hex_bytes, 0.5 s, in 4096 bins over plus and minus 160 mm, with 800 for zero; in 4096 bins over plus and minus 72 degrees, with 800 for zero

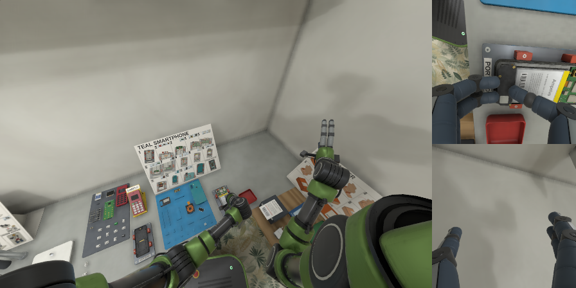R 469 433 456, 34 -19 92, -33 -94 -8, 126, tips 0 -75 146, 12 74 147, -12 74 147. L 86 919 317, -4 100 6, -41 -7 91, 12, tips 0 15 129, 12 -14 130, -12 -13 130. Base. Camera 1707, 0 73 68, 100 0 0

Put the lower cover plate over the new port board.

8008008008008008000008008008008008008008008008008077FD816800800800E568008288008007DC7FF8007D9804800800800
